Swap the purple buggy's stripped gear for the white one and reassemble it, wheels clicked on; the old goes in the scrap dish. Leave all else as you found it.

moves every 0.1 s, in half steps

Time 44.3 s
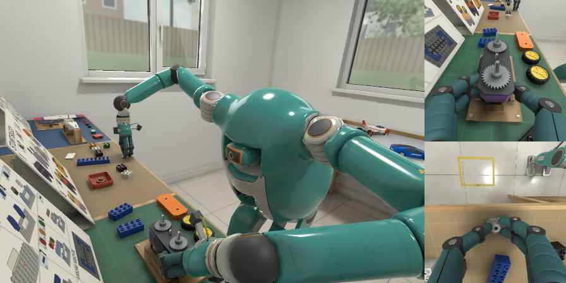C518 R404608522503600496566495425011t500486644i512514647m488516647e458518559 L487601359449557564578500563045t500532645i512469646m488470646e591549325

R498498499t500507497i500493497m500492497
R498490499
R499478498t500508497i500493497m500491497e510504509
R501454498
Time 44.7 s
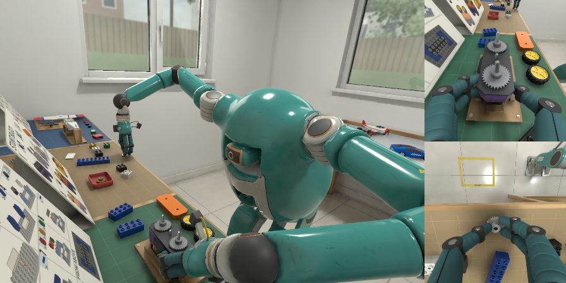C518 R404605522503600496566495425011t500486644i512513646m488516647e459518560 L487601359449557564578500563045t500532645i512469646m488470646e591549325

R500428494
R505410483
R514404469501498498500t500509496i500493497
R524414447501486498500t500511496i500491497m500490496
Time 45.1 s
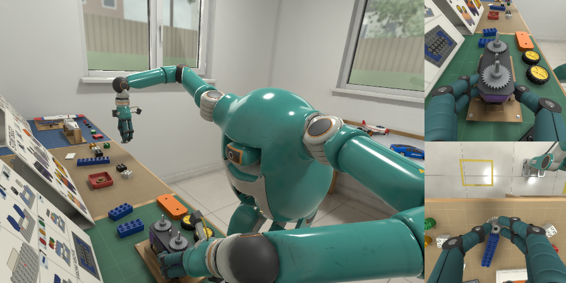C518 R406586517503600497567495426011t500486644i512513646m488516647e463517562 L487601359449557564578500563045t500532645i512469646m488470646e591549325

R534434427499476498500t500512495i500490496m500488496
R541462410498470499500t500513494m500488495
R546482403500470500500
R549494398501470498500t500511496i500491497m500490496
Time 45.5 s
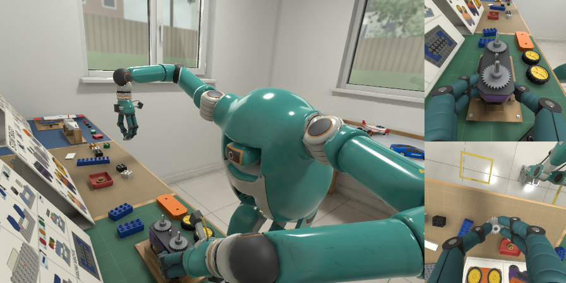C518 R416578498504600498582496442011t500486644i512513646m488516647e459517559 L487601359449557564578500563045t500532645i512469646m488470646e591549325

R549498400499470498500t500508497i500493498m500492497
R549500398498470499500
R549500400500472500500i500493497
R549500400501472498500
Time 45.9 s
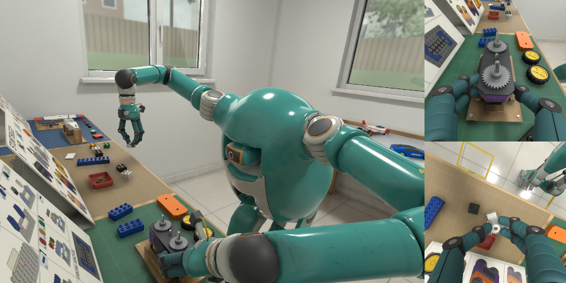C518 R426578477505600499592495461011t500486644i512513646m488516647e447519550 L487601359449557564578500563045t500532645i512469646m488470646e591549325

R549500400499472498500
R549502400498472499500e440506420
R549502400500472500500
R549500400500472500500
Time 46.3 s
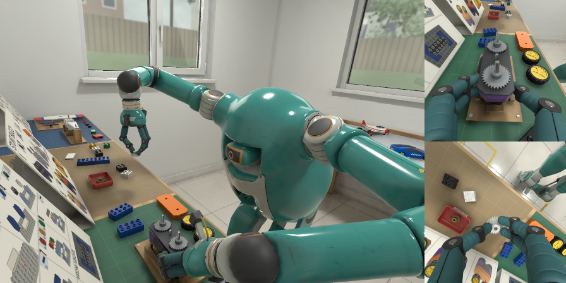C518 R437578455505600500598495481011t500486644i512513646m488516647e433521532 L487601359449557564578500563045t500532645i512469646m488470646e591549325

R550502400500472500500
R548500402498472499500e465504392
R549500400498472499500e474504384
R549500400498472499500e483504380
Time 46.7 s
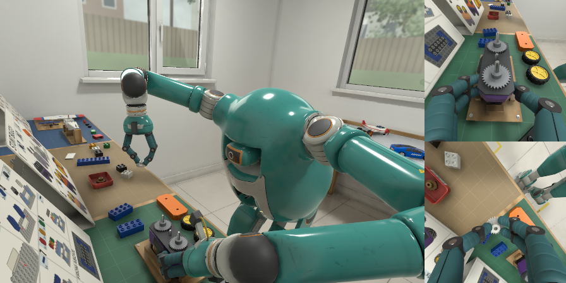C518 R447578434505600501600495502011t500486644i512513646m488516647e425522508 L487601359449557564578500563045t500532645i512469646m488470646e591549325

R549502400500470500500e492504381
R548502402500472500500t500509496m500491496e503500384
R548502402498472499500
R549500400498472499500t500508497m500492497
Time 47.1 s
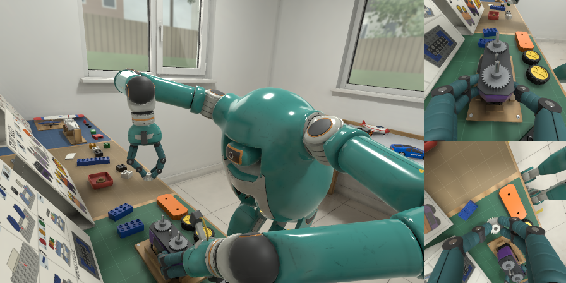C518 R458579413506600502597494523011t500486644i512513646m488516647e425523482 L487601359449557564578500563045t500532645i512469646m488470646e591549325

R548500402498472499500t500509496m500491497
R549502400498472501500t500508497
R548502402499472502500t500509496e544502400
R548500402500472500500t500511495i500492496m500490496e554496401
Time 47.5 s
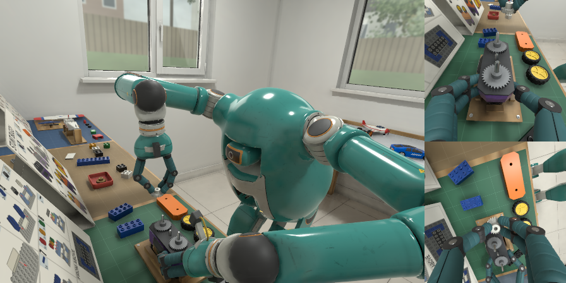C518 R468579391505600504590494543011t500486644i512513646m488516647e433525458 L487601359449557564578500563045t500532645i512469646m488470646e591549325

R549500400498472499500t500512495i500490496m500488496
R548504402498472501500t500513494m500488495
R544508407498472501500
R530522436498482499500
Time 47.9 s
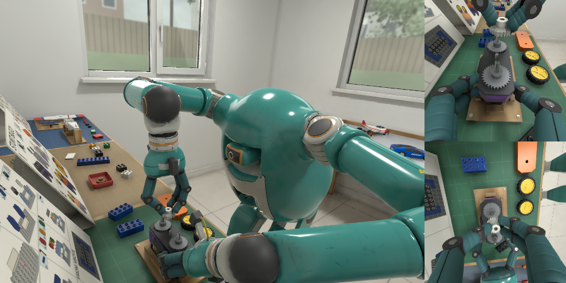C518 R478580371505600504579494561011t500486644i512513646m488516647e448526439 L487601359449557564578500563045t500532645i512469646m488470646e591549325

R517534463498490499500
R504530487
R499516496t500508497i500493498m500491497
hold
